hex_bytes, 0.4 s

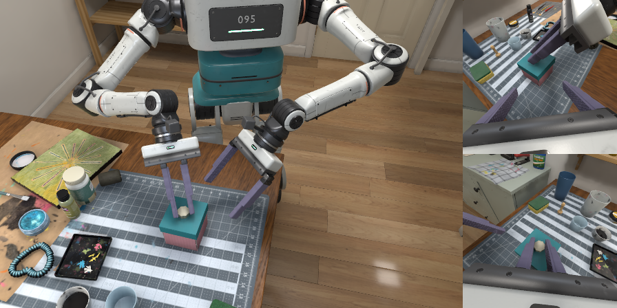R -118 665 451, 19 71 -68, -96 0 -26, 27. L -28 683 510, -61 70 -36, -51 1 86, 120. Base. Camera 767, 0 72 69, 100 1 0

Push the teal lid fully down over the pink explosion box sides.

7FA7FF7F57D786A7D7FFF8008008008008008000FB800800800
